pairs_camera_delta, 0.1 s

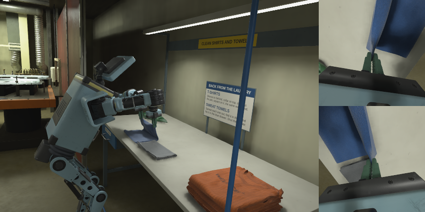R -37 151 1670, 6 96 26, 89 -17 42, 4. L -157 102 1885, 7 96 26, -89 18 -42, 6. Base. Camera 1404, 6 -98 -20

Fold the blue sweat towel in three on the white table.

R: position x=+0 y=+0 z=+0 rotation rx=+0.1 ry=+0.0 rz=-0.1 grip=-4 | L: position x=+0 y=+0 z=+0 grip=+1
